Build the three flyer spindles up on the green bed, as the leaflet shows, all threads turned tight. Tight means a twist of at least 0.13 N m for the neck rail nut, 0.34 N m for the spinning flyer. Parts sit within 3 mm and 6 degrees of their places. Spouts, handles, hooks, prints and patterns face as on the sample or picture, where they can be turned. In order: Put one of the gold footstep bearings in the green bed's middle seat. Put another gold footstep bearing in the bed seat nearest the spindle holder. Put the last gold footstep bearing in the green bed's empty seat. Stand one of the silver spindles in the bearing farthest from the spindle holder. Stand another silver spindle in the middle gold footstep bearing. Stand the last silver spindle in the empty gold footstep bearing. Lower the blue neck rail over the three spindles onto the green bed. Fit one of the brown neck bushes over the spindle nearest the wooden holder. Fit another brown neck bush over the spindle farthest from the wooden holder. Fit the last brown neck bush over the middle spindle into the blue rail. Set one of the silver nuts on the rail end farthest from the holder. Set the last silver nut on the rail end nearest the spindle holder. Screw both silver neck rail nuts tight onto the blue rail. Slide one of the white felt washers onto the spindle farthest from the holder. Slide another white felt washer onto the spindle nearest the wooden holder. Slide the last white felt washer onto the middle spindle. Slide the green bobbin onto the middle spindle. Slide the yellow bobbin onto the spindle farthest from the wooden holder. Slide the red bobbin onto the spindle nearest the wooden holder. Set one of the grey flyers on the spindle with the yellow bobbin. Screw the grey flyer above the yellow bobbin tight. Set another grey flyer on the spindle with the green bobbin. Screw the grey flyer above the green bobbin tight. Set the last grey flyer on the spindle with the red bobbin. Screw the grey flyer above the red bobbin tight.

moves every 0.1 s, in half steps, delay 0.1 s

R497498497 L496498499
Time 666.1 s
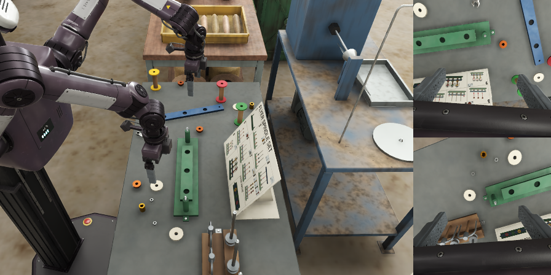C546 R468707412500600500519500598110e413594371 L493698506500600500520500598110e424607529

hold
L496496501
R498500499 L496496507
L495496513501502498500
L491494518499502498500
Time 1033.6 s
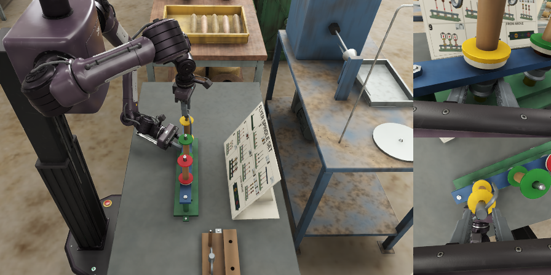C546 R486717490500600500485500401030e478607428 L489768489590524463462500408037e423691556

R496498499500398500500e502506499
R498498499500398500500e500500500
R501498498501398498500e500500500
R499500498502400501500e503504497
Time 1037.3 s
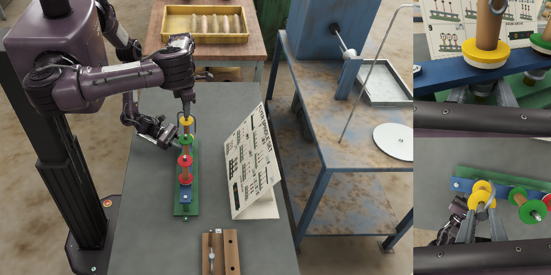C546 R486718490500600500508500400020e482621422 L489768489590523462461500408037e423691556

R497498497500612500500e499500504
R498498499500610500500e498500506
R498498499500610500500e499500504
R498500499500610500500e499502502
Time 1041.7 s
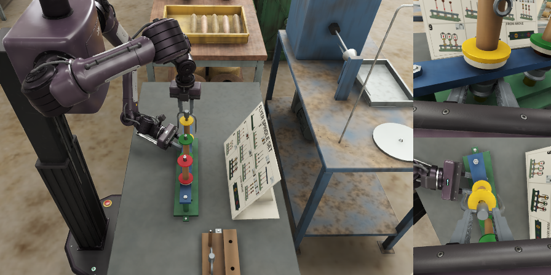C546 R486718490500600500599500512030e478606428 L489768489590524463462500408037e423691556

R499498498500394500500e502506499
R499500498500394500500e499500502
R498504499500404500500e499502504
R498514499500430500500e503514505
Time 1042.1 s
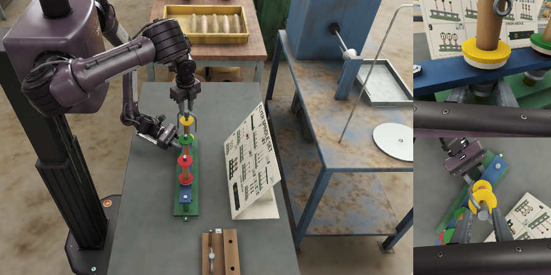C546 R486718490500600500562500578030e478607428 L489768489590524463462500408037e423691556

R499520498500458500500e502514507
R499512498500480500500
hold
hold
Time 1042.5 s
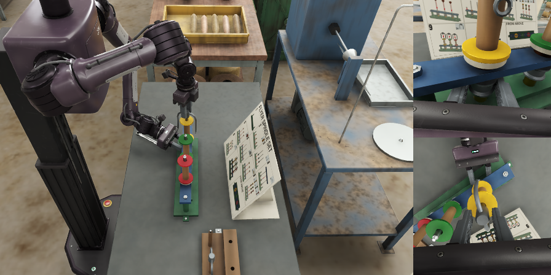C546 R486721490500600500545500589030e478608429 L489768489590524463462500408037e423691556

R497498497500502500470
hold
hold
hold
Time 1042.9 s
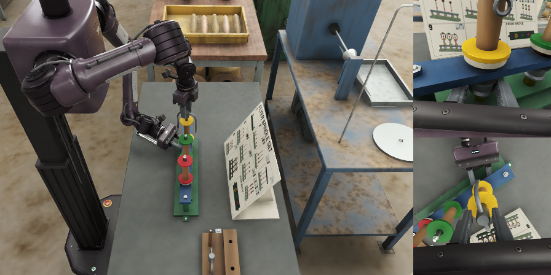C546 R486721490500600500546500589020e478608429 L489768489590524463461500408037e423691556

R499500498
hold
R499500498500510500500
R499500498500538500500
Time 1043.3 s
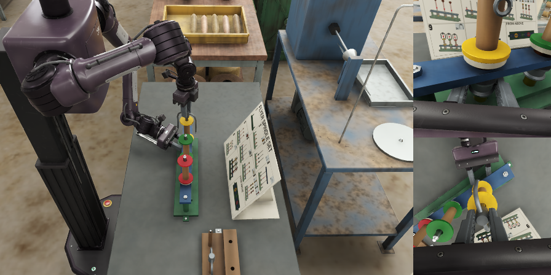C546 R486721490500600500548500588020e478608429 L489768489590524463461500408037e423691556

R499500498500562500500
R499500498500572500500
R499500498500572500500
R499500498500572500500
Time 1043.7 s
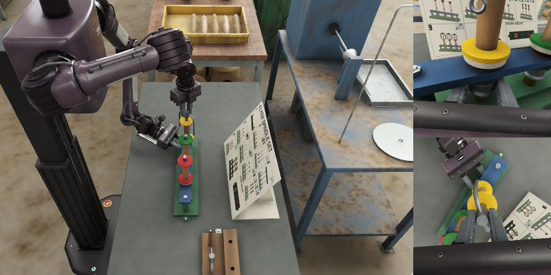C546 R486721490500600500585500553020e480613426 L489768489590524463461500408037e423691556

R499500498500564500500
R499500498501544498500
R499500498501530498500
R499500498501524498500
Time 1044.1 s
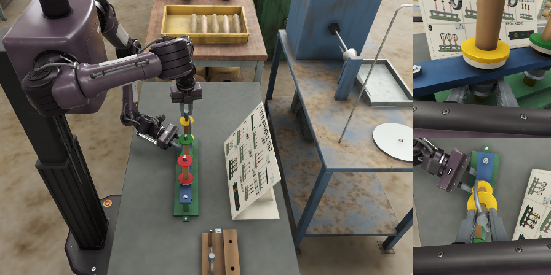C546 R486721490500600500598500521020e481616425 L489768489590524463461500408037e423691556

R499500498500524500500
R499500498500524500500
R499500498501530498500
R498500499501548498500
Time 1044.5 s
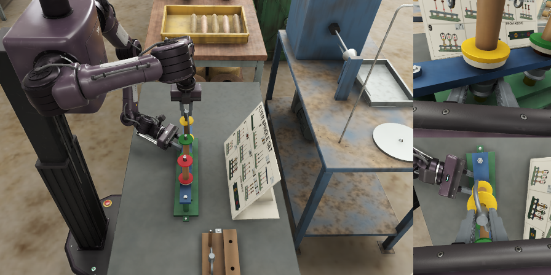C546 R486721490499600500600501499020e482619424 L489768489590524463461501408037e423691556

R498500499501564498500
R499500498501570498500
R499500498501572498500
R499500498501572498500
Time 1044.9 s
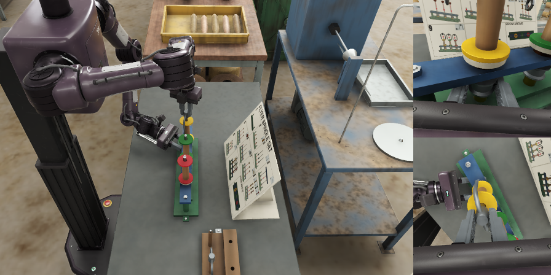C546 R486721490499600500586500450020e483624422 L489768489590523463461500408037e422691556

R499500498501564498500e500502500
R499500498501546498500
R499500498501530498500e499494502
R498500499501524498500
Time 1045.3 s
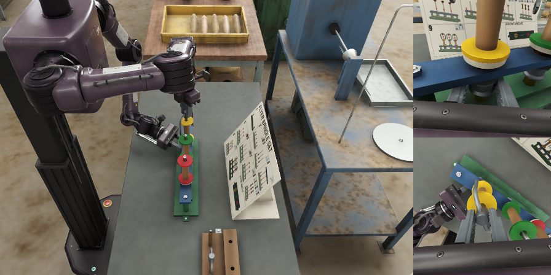C546 R486721490499600500562501422020e483624422 L489768489590523463461501408037e422691555

R498500499501522498500
R498500499501522498500
R499500498501530498500e500498500
R499500498501550498500e497492503
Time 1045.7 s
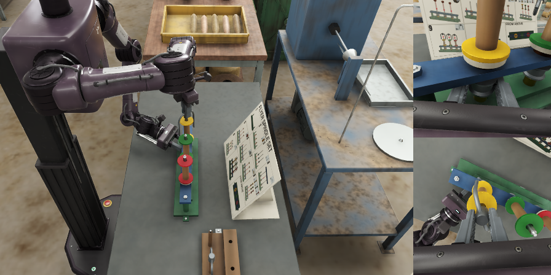C546 R486721490500600500546500411020e483624422 L489768489590523462461500408037e422691555

R499500498499558498500 Le502502509
R496498499499544498500
R497500497500530500500
R497500497500524500500e499498502
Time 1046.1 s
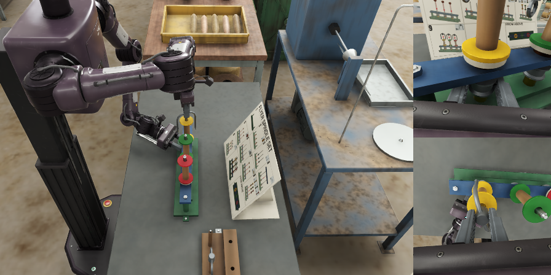C546 R486721490500600500513500401020e483625422 L489768489590523462461500408037e422691556

R497498497500522500500
R496498499499522498500e498494506
R498498499498532499500
R499498498500550500500e500506500
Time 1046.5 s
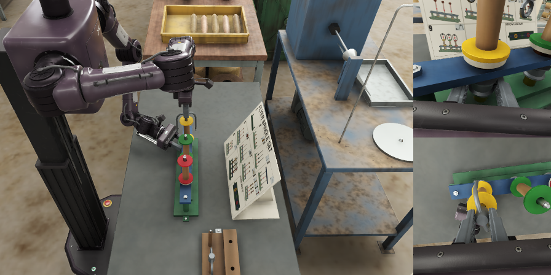C546 R486721490500600500493500400020e483624422 L489768489590523462461500408037e422691556

R497498497500564500500e500498500
R497498497500570500500
R496498499498572499500e498496508
R498498499498572499500
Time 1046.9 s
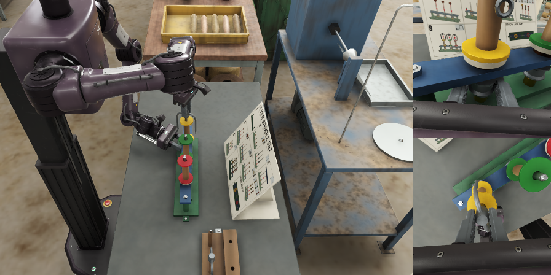C546 R486721490500600500445500417020e483624422 L489768489590523462461500408037e422691556

R499498498500570500500e500500500
R499498498501570498500e499492502
R497498497501572498500
R498498499498572499500e499508504
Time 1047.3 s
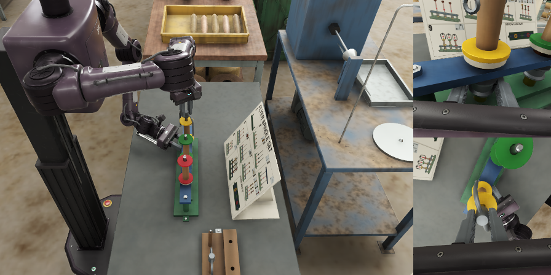C546 R486721490500600500410500457020e483624422 L489768489590523462461500408037e422691555

R498498499500564500500e499496504
R498498499501546498500
R499498498500482500500e500506500 L498498499500500500500
hold
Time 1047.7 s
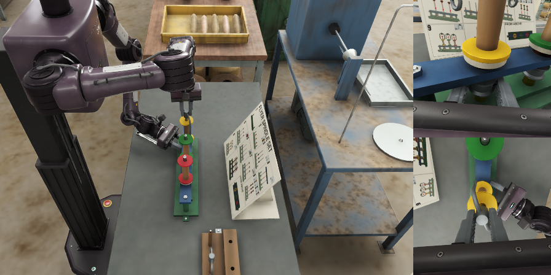C546 R486721490500600500403500477020e483624422 L489768489589523462461500408037e422691556

hold
hold
hold
R499498498500514500500e499498502
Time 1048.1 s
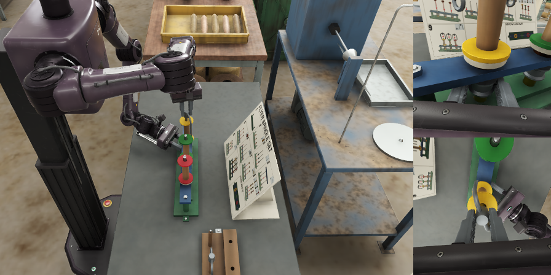C546 R486721490500600500404499472020e483625422 L489768489590523462461500408037e422691556

R499498498500532500500e499488504
R499498498500544500500
R498498499500546500500
R499498498500546500500
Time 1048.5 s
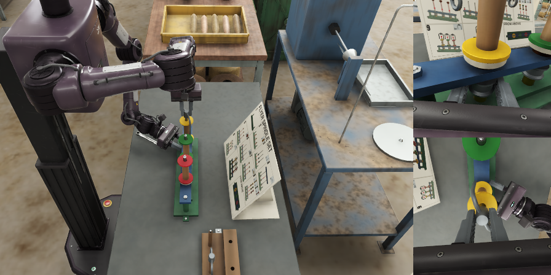C546 R486721490499600500400499499020e483624422 L489768489589523460459499409037e423690556

R499500498500542500500e500500500
R499500498500528500500
hold
hold
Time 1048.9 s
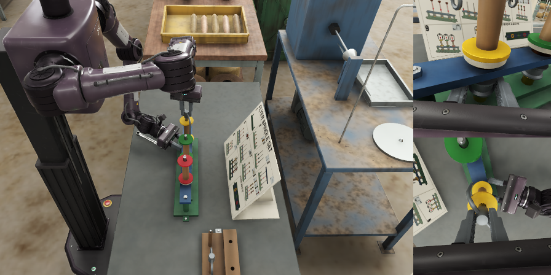C546 R486721490499600500401499516020e483624422 L488768489588523459458499409037e423690557

L500500500502492501519
hold
hold
hold
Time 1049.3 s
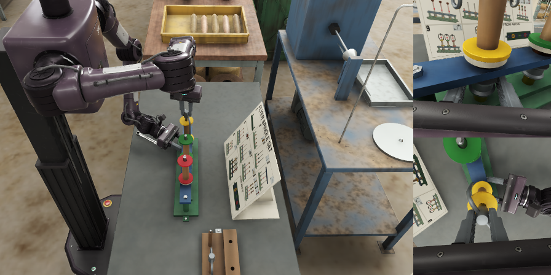C546 R486721490499600500402499519020e483624422 L489768489589523460459500409056e423691556

L499498498
R497498497500498500500
hold
R497500497500508500500
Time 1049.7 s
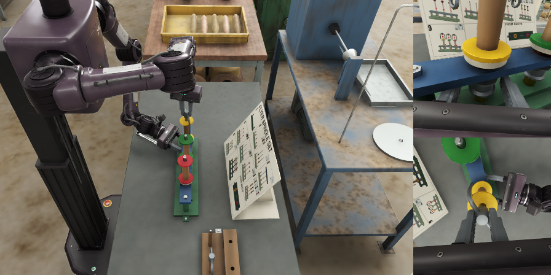C546 R486721490499600500402499519020e483624422 L489768489589523462461500408056e422691556

R497500497500520500500
R497498497500528500500e499494502
R497500497500530500500e499484504
R494500498501528498500
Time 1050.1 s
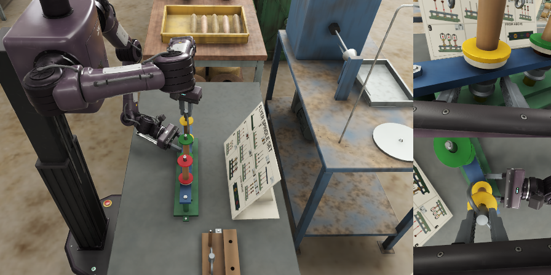C546 R486721490499600500407499537020e483623422 L489768489589523462461500408056e422691556

R494498498501524498500
R497498497500518500500
R499500498500510500500
R497498497500504500500
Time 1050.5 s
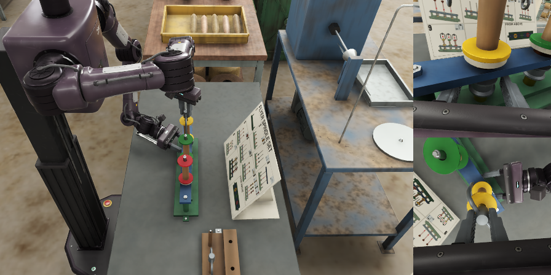C546 R486721490500600500413500549020e483624422 L489768489589523462461500408056e422691555

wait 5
L497498497
hold
hold
hold
R499498498500500500512
hold
hold
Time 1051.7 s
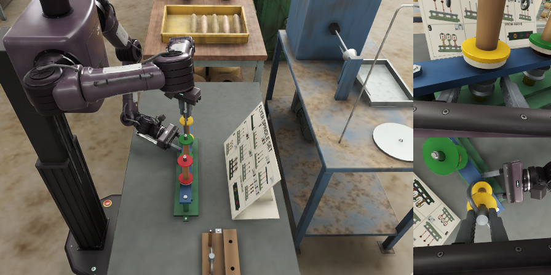C546 R485721490500600500413500550020e483624422 L488768489589523462461500408056e422691555

hold
hold
hold
R496492499 L492498500
R496478499e497478503 L480498507
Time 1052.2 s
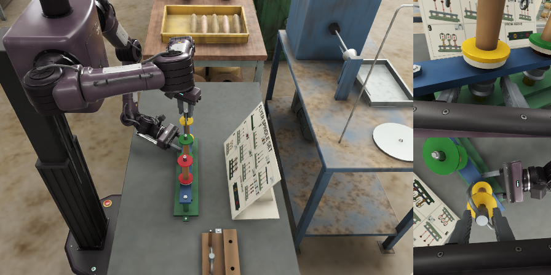C546 R486721490500600500413500550032e483624422 L488768489590523462461500408056e422691556

R498462491500500500503e497462495 L459498516
R503452482500498500500e497452487 L438498523
R506460462500496500500e498450468 L436498523
R512484431500492500500e503468443 L452500516e468498512
